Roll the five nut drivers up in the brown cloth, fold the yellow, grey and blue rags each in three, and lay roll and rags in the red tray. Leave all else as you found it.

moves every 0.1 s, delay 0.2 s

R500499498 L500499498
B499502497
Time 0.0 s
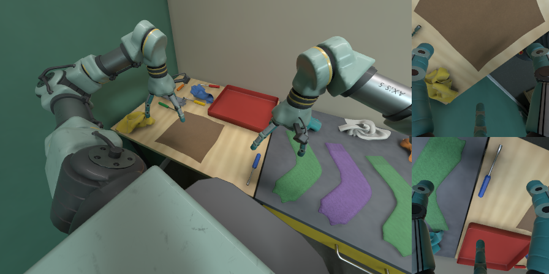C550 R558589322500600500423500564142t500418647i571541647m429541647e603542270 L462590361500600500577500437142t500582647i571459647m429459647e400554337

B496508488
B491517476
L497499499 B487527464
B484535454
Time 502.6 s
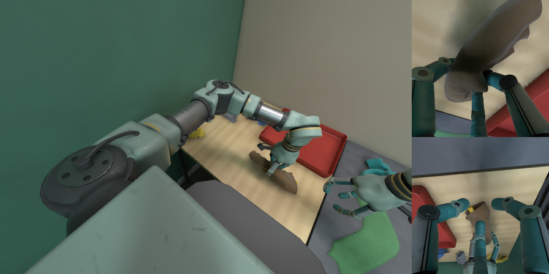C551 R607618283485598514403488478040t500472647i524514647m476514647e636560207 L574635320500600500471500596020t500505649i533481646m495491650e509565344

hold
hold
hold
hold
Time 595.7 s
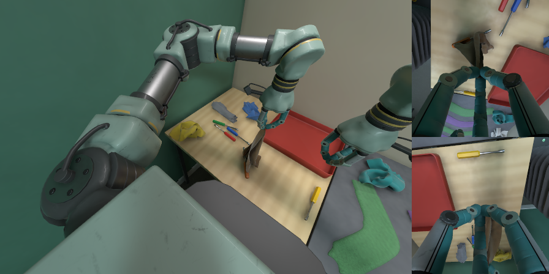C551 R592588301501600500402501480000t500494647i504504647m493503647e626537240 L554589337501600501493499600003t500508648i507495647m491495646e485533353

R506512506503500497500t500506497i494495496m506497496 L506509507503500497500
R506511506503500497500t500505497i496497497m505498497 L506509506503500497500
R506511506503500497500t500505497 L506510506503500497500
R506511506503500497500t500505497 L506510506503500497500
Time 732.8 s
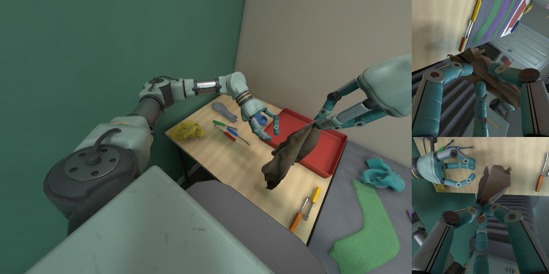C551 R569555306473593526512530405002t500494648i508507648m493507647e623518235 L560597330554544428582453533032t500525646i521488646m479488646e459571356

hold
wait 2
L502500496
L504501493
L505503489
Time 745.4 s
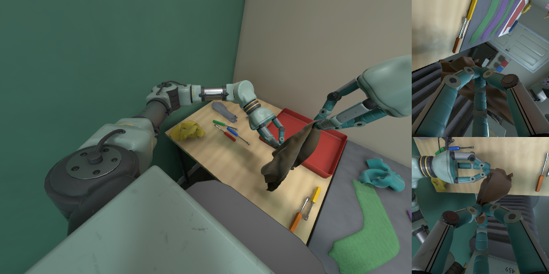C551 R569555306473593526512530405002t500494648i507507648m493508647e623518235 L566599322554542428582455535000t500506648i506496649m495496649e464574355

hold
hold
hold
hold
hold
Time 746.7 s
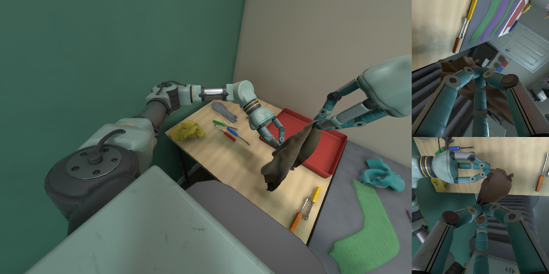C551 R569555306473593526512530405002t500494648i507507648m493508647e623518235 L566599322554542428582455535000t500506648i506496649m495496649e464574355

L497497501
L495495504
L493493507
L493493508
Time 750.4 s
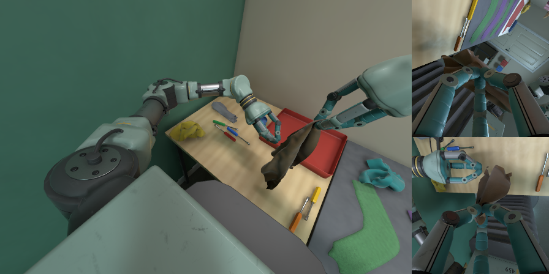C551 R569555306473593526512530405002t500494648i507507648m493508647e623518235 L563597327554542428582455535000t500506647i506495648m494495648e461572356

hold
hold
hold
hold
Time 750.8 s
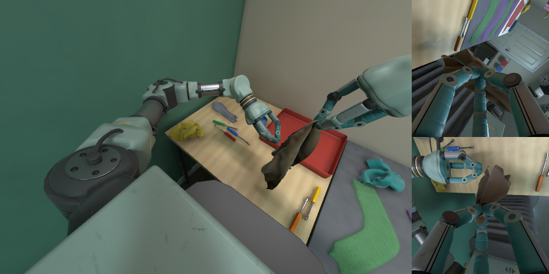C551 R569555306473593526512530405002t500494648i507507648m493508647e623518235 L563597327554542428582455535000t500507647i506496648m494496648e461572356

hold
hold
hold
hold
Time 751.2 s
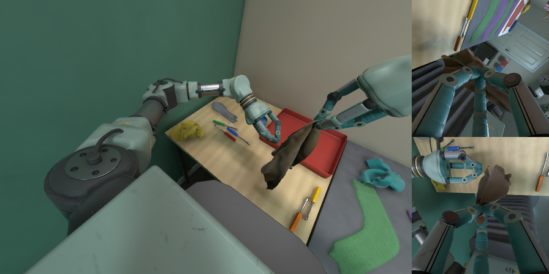C551 R569555306473593526512530405002t500494648i507507648m493508647e623518235 L563597327554542428582455535000t500507647i506496648m494496648e461572356

Li494503496m506504496
hold
hold
hold
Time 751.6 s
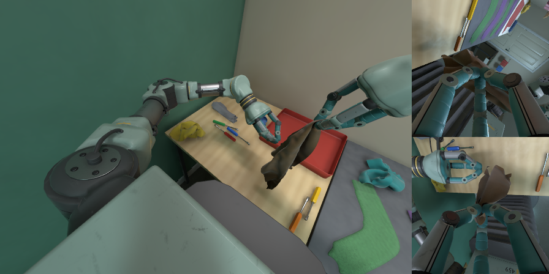C551 R569555306473593526512530405002t500494648i507507648m493508647e623518235 L563597327554542428582455535000t500507647i506496647m494496648e461572356

Lm506503497
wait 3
Lt500496498
hold
Li495504497
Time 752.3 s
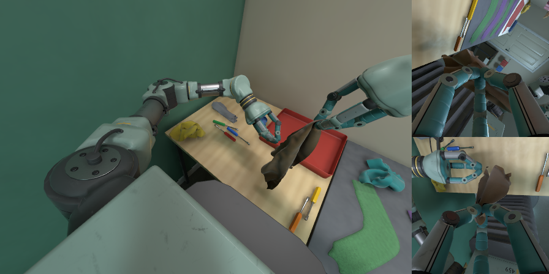C551 R569555306473593526512530405002t500494648i507507648m493508647e623518235 L563597327554542428582455535000t500506647i506495647m494495648e461572356

hold
hold
Lm505503497
Lt500497498
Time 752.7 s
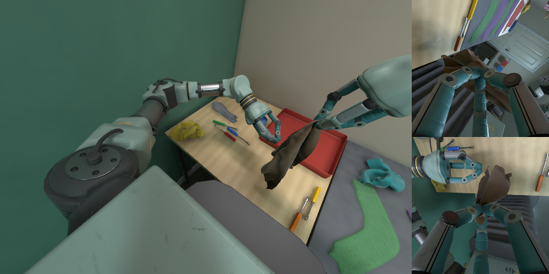C551 R569555306473593526512530405002t500494648i507507648m493508647e623518235 L563597327554542428582455535000t500507647i507496647m494495648e461572356

hold
hold
Lt500496498
Lm505503497
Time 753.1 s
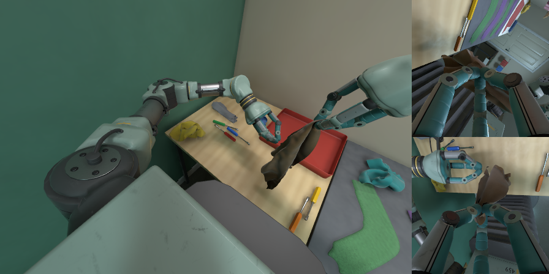C551 R569555306473593526512530405002t500494648i507507648m493508647e623518235 L563597327554542428582455535000t500507647i507496647m494496648e461572356

hold
hold
hold
hold
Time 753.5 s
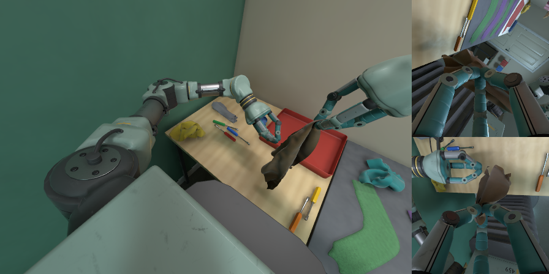C551 R569555306473593526512530405002t500494648i507507648m493508647e623518235 L563597327554542428582455535000t500507647i507496647m494496647e461572356

hold
hold
hold
hold
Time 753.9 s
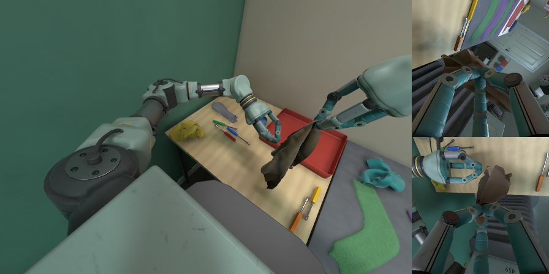C551 R569555306473593526512530405002t500494648i507507648m493508647e623518235 L563597327554542428582455535000t500507647i507496647m494496647e461572356

Li495503497
hold
hold
hold
hold
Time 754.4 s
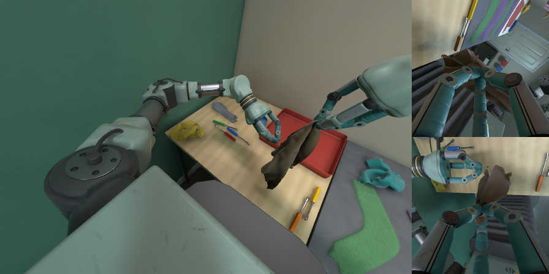C551 R569555306473593526512530405002t500494648i507507648m493508647e623518235 L563597327554542428582455535000t500507647i507496647m494496647e461572356

hold
hold
hold
hold
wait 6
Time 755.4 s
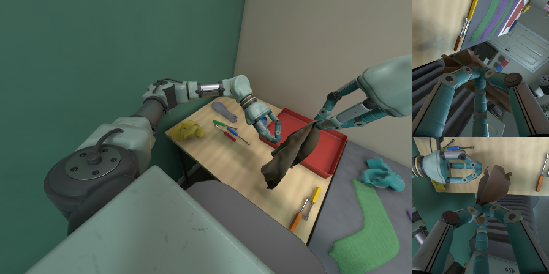C551 R569555306473593526512530405002t500494648i507507648m493508647e623518235 L563597327554542428582455535000t500507647i507496647m494496647e461572356

hold
L501499499501504500500t500497498
L502498500501508500500t500503499i501499499m499499498
L504498500502514500500t500513500i510494500m490494500
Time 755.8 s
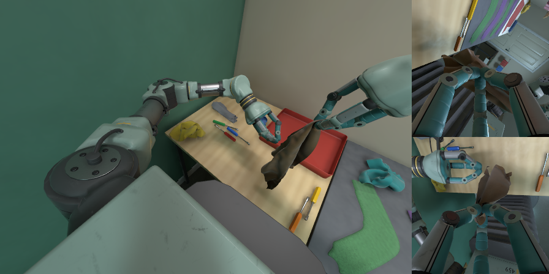C551 R569555306473593526512530405002t500494648i507507648m493508647e623518235 L563597327554542428582455535000t500507647i507496647m494496647e461572356

L505498500502517500500t500518500i516491500m484491500
L506497500502520501500
L505497500502520501500i509495500m491495500
L505496500503521501500i503498500m497498500
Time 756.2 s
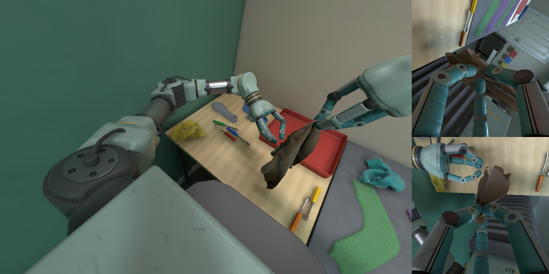C551 R569555306473593526512530405002t500494648i507507648m493508647e623518235 L564597327541544420587454520024t500521646i516490647m484490647e470570356

L505497500503520500500
L506496499503520500500t500499500
L505497499502520501500m500501500
L505497499502521501500i499501500
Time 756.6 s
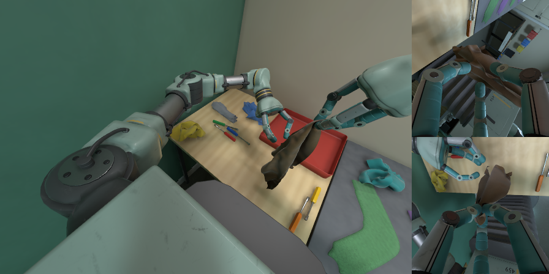C551 R568555306473593526512530405002t500494648i507507648m493508647e622517235 L565596328520546414589454496035t500526646i522487647m478487647e485565354

L505497499502520501500t500499500m501501500
L504497498502519500500
L503498497502517500500
L501499494502513500500
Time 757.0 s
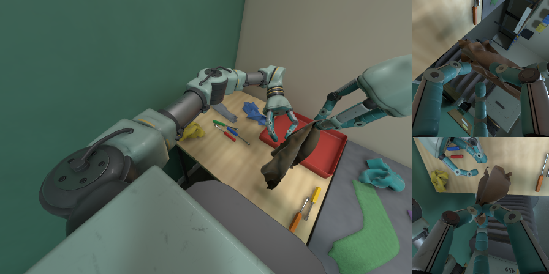C551 R568555306473593526512530405002t500494648i507507648m493508647e622517235 L567596328497548412585456473033t500524646i521488647m479488647e504558347

L500500489502508500500
L496503486501505500500
L494505485
L493506486
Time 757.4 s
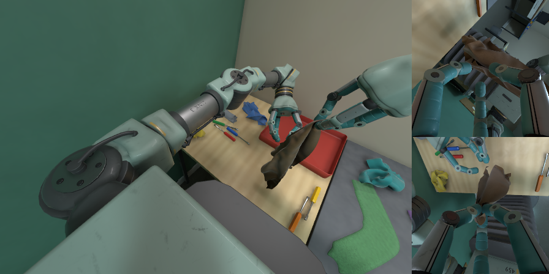C551 R568555306473593526512530405002t500494648i507507648m493508647e622517235 L568596327484550415581457460032t500524646i521488647m479488647e518555338

L494506486
L495505487
L496504488
L496502490
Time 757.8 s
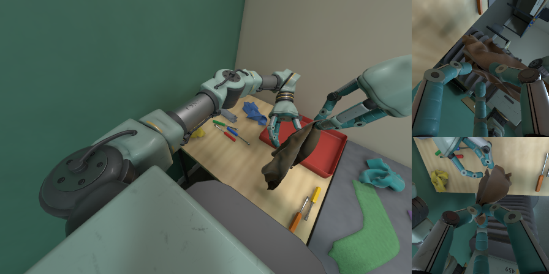C551 R568555306473593526512530405002t500494648i507507648m493508647e622518235 L567599323483550415580457458032t500524646i521488647m479488647e515556341

hold
hold
L498499498
hold
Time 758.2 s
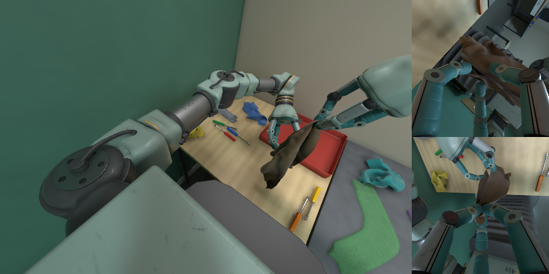C551 R568555306473593526512530405002t500494648i507507648m493508647e622518235 L566600320483550415580457458032t500524646i521488647m479488647e512558343

hold
hold
hold
hold
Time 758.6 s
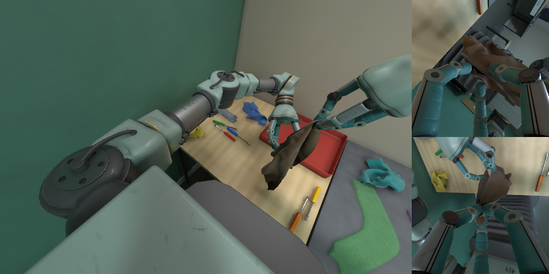C551 R568555306473593526512530405002t500494648i507507648m493508647e622518235 L566600320483550415580457458032t500524646i521488647m479488647e512558343

hold
hold
hold
hold
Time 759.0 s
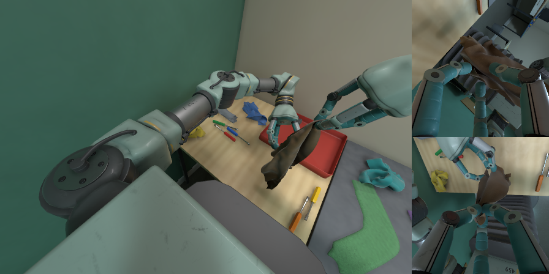C551 R568555306473593526512530405002t500494648i507507648m493508647e622518235 L566600320483550415580457458032t500524646i521488647m479488647e512558343

hold
hold
hold
hold
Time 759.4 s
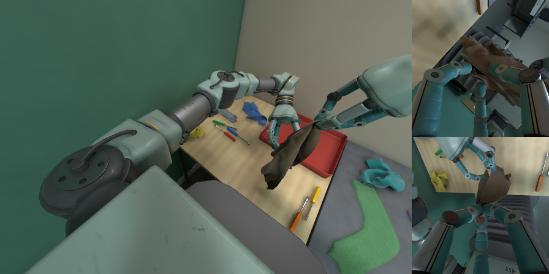C551 R568555306473593526512530405002t500494648i507507648m493508647e622518235 L566600320483550415580457458032t500524646i521488647m479488647e512558343

hold
hold
hold
hold
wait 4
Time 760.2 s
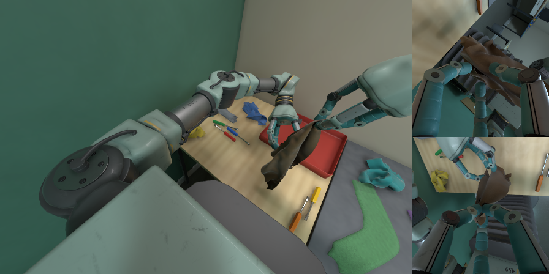C551 R568555306473593526512530405002t500494648i507507648m493508647e622518235 L566600320483550415580457458032t500524646i521488647m479488647e512558343

hold
hold
hold
hold
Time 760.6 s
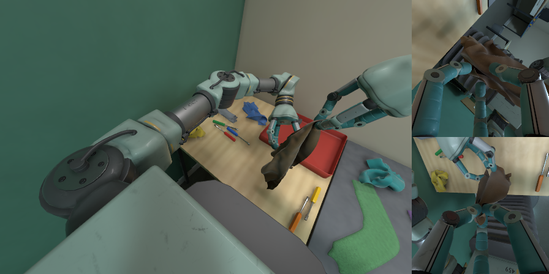C551 R568555306473593526512530405002t500494648i507507648m493508647e622518235 L566600320483550415580457458032t500524646i521488647m479488647e512558343

hold
hold
hold
hold
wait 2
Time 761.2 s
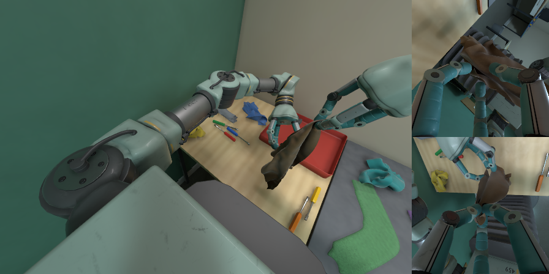C551 R568555306473593526512530405002t500494648i507507648m493508647e622518235 L566600320483550415580457458032t500524646i521488647m479488647e512558343

hold
hold
hold
hold
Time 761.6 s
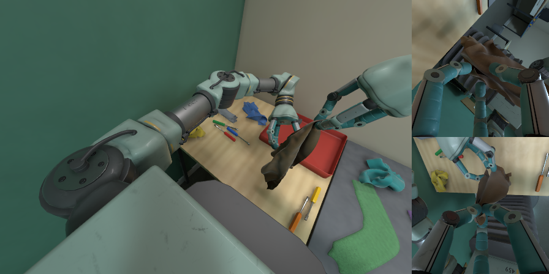C551 R568555306473593526512530405002t500494648i507507648m493508647e622518235 L566600320483550415580457458032t500524646i521488647m479488647e512558343

hold
hold
hold
hold
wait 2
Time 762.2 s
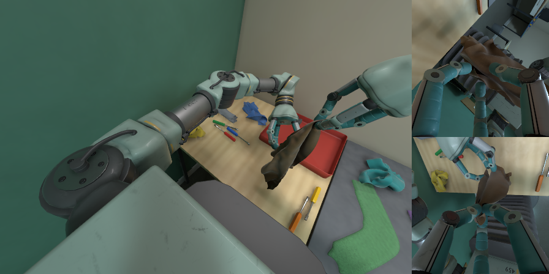C551 R568555306473593526512530405002t500494648i507507648m493508647e622518235 L566600320483550415580457458032t500524646i521488647m479488647e512558343

hold
hold
hold
hold
